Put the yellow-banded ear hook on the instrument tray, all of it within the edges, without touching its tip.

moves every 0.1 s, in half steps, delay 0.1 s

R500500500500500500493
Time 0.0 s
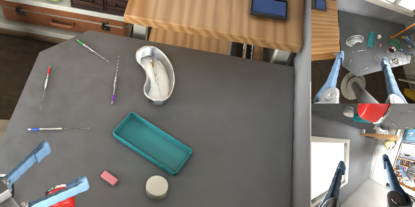C555 R468716364575507566435529570124e340723343 L463684488547574452454474415124e432668596

R507502516498498501500
R517506541491496504482
R534512574484492509500
R546518601479488512472
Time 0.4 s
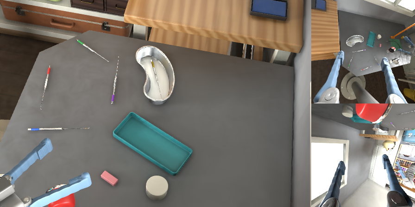C555 R470716367574510567434530569117e341723342 L463684488547574452454474415124e432668596

R555524619474486515500
R558528630472484516488
R559530635472484516500
R559530635470484516489
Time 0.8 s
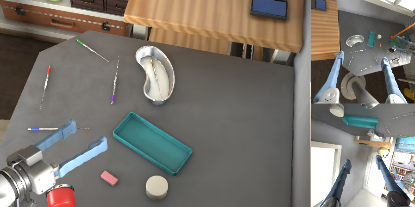C555 R479720386567524570426533559084e351716335 L463684488547574452454474415124e432668596

R556532630470484516500e633454473
R555534626470484516500e640480497
R556536624470484516488e646506524
R559538627467484517500e655518542
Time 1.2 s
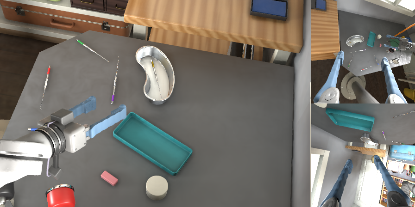C555 R488725407557541571418534546067e371709330 L463684488547574452454474415124e432668596

R561540629467484517486
R560542631465482519500
R559544628463480518485
R559546628461480520500
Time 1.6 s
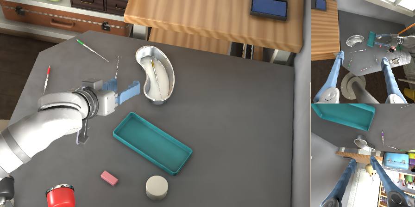C555 R497732427546558568411533532041e395712338 L463684488547574452454474415124e432668596

R556550624461480520493
R553552619458478521500
R549554610458478521500
R543554598458478521500
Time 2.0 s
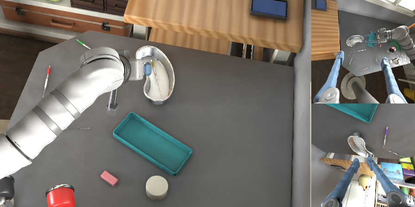C555 R506740446531575558405527515025e421710354 L463684488547574452454474415124e432668596

R537552587458478521500
R532552573458478521500
R527550562458476521500
R521548550458476521500
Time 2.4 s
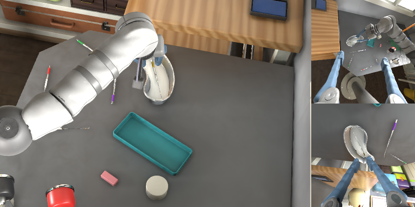C555 R513749460514589543401516498025e440702374 L463684488547574452454474415124e432668596

R516540537461480520500
R511532525465482517500
R507520514473488512500
R503512507482492508500
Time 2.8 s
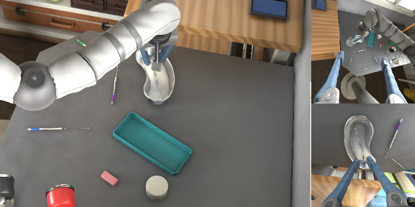C555 R515756466499597525401503484025e451692394 L463684488547574452454474415124e432668596

hold
hold
hold
hold
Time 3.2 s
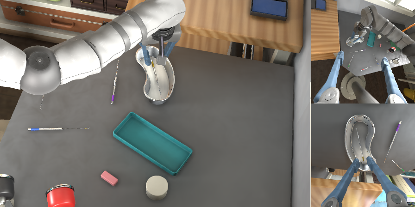C555 R515757466496598519402500481025e453689402 L463684488547574452454474415124e432668596

R500500500
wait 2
R502526500500498500488
R502552500
R502568500
R502566500500498500500e490538518
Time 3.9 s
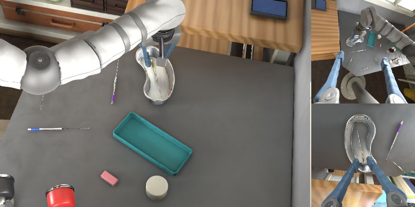C555 R516759466496598519402500481019e453690403 L463684488547574452454474415124e432668596

R502552500
R500540500
R500524498
hold
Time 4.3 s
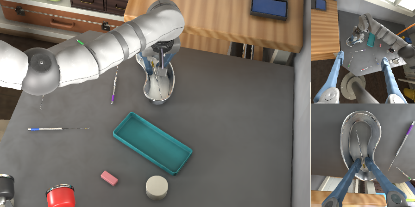C555 R516769466496598519402499480013e451695406 L463684488547574452454474415124e432668596

hold
hold
R500512500500500500494
hold
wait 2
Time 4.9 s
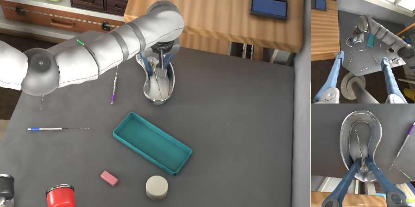C555 R516769466496598519402500480012e451696406 L463684488547574452454474415124e432668596

hold
hold
R498510500500500500497
hold
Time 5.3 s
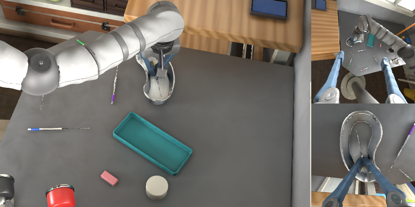C555 R516769466496598519402500480002e451696406 L463684488547574452454474415124e432668596

hold
hold
R498510500500500500504
hold
hold
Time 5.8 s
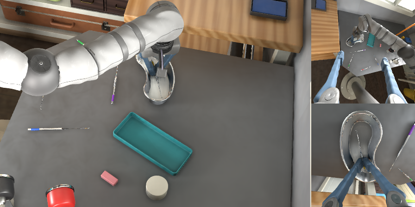C555 R516769466497598519402500480001e451696405 L463684488547574452454474415124e432668596

hold
R496510499500500502495
R496510499500500502495
R496510499500500502495
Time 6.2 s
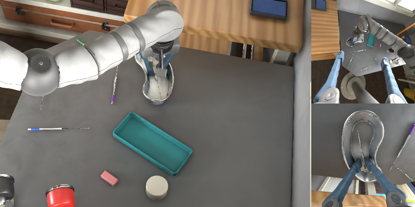C555 R516769466497598519402501480010e451696405 L463684488547574452454474415124e432668596

hold
hold
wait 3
R498496500
R498480500
